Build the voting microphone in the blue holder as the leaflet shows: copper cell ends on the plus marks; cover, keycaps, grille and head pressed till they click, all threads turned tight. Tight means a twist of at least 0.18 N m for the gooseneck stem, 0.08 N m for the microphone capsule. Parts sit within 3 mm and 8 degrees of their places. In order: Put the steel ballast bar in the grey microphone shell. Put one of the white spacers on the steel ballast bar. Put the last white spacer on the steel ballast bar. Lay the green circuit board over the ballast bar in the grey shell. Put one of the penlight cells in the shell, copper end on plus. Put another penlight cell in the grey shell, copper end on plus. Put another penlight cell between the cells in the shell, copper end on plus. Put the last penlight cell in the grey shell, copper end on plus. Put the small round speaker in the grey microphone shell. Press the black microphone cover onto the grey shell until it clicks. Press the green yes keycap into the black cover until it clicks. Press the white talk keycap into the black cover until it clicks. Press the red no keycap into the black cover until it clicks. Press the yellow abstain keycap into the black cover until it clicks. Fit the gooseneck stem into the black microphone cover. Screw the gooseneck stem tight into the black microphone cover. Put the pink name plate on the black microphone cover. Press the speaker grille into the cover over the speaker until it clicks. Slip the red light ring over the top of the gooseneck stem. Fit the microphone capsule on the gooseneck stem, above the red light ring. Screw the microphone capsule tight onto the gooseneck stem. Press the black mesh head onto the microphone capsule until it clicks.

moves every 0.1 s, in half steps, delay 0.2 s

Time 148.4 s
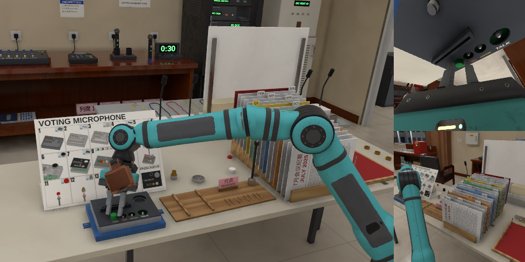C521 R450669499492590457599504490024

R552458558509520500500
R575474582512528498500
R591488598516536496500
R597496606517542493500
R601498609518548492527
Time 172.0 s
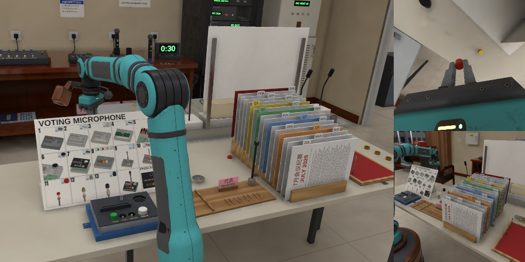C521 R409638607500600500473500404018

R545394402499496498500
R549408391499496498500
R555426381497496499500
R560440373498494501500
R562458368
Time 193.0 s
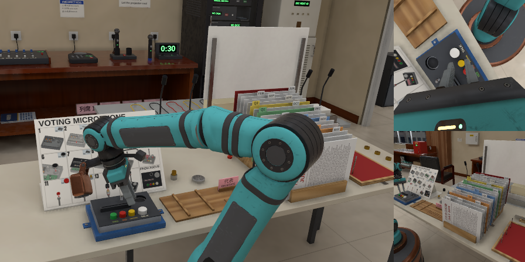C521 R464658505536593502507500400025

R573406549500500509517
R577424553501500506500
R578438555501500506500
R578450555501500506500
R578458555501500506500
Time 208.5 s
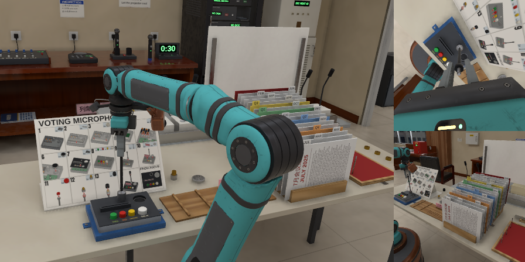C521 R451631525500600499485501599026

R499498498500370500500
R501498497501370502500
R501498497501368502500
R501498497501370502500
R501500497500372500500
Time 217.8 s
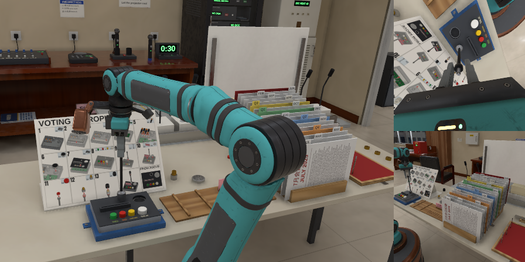C521 R451631525500600501519501402026

R500498500500430500500
R500498500500464500500
hold
hold
hold
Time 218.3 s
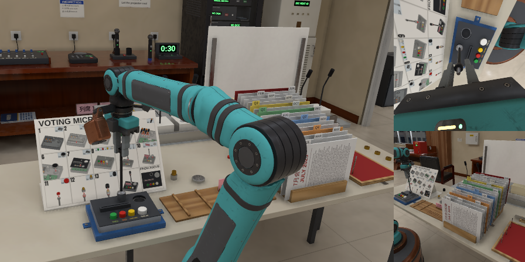C521 R451631525499600501578501437026

R501500497500500500474
hold
hold
hold
R501498497500510500500
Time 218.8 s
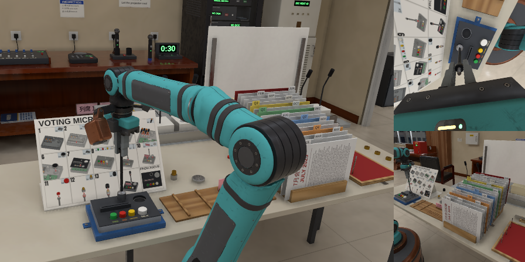C521 R451631525499600501578501438018

R501498497500550500500
R501498497500590500500
R499498498500618500500
R499498498500624500500
R499498498500626500500
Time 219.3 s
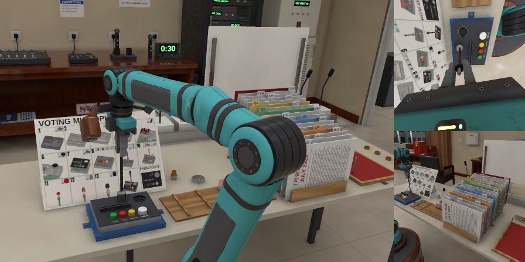C521 R451631525499600501551501414018

R501498497500626500500
R499498498500626500500
R499498498500624500500
R499498498502614499500
R499498498502588499500
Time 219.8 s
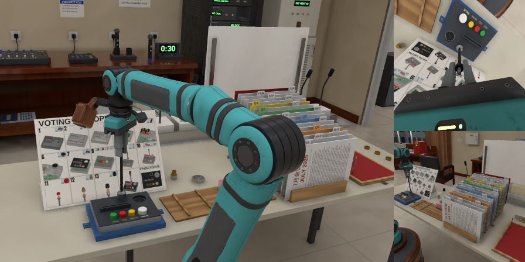C521 R451631525501600501454501411018

R499498498502562499500
R501498497502546499500
R501498497502542499500
R499498498502542499500
R499498498502544499500
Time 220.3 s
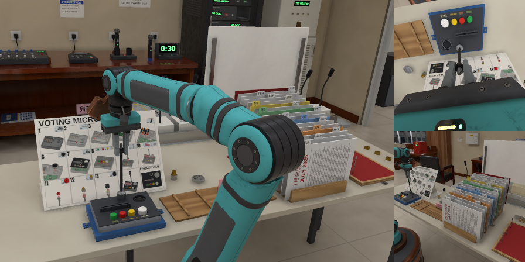C521 R451631525501600500412501453018

R499498498500566500500
R501498497500596500500
R501498497500598500500
R501498497500576500500
R499498498499554498500
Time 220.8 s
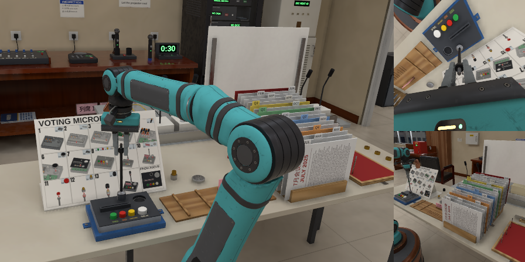C521 R451631525501600500400501505018

R499498498499546498500
R499498498500544500500
R501498497500542500500
R501498497500554500500
R501498497500582500500
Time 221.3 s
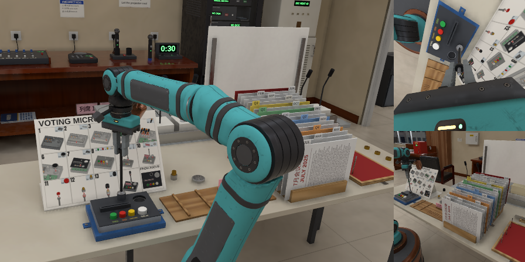C521 R451631525501600500410501544018

R501498497499610498500
R501498497499626498500
R501498497499632498500
R501498497499632498500
R502498499499628498500
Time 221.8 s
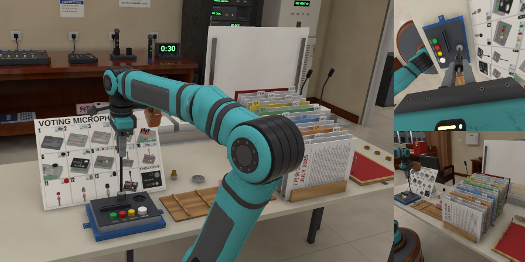C521 R451631525500600499469500595018

R502498499499614498500
R501498497500592500500
R501498497500556500500
R501498497500526500500
hold
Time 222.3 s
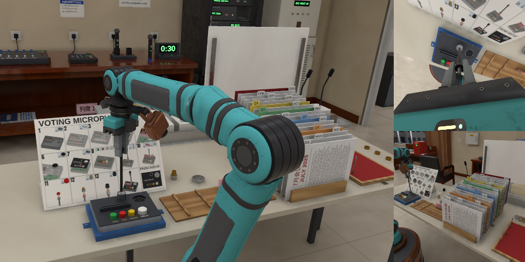C521 R451631525500600500555500583018

hold
hold
R502498499500500500510
R502498499500500500508
hold
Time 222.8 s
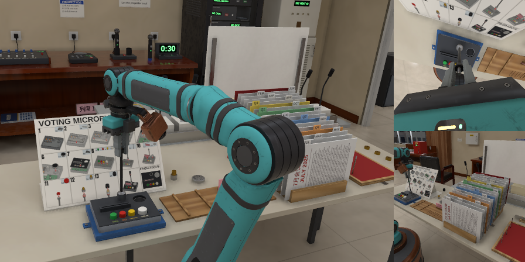C521 R451631525500600500560501580022

R499498498
R499498498500474500500
R499498498500430500500
R499498498500392500500
R499498498500374500500
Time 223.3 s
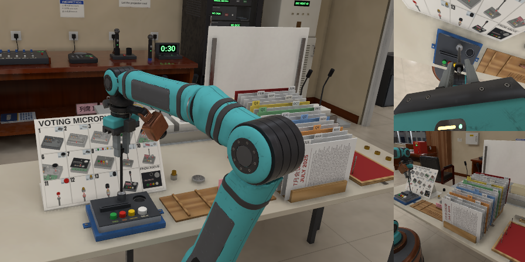C521 R451631525500600500553501585026

R499498498500370500500
R499500498500368500500
R501500497500368500500
R501498497500368500500
R501498497500370500500
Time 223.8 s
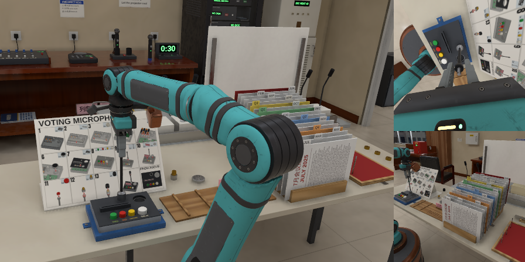C521 R451631525500600499457501590026

R499498498501370502500
R499498498501370502500
R501498497501368502500
R501498497500368500500
R501498497500372500500
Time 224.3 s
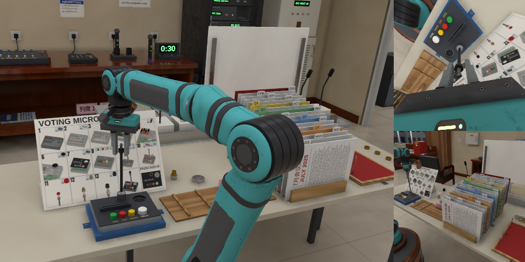C521 R451631525501600500400501508026

R501498497500374500500
R501498497501376502500
R501498497501374502500
R502498499498374501500
R502498499500376500500
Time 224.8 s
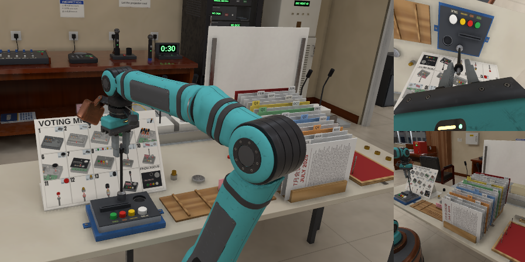C521 R451631525501600501442501419026

R500498500500376500500
R501498497500376500500
R501498497499378498500
R501500497499392498500
R500500500500412500500
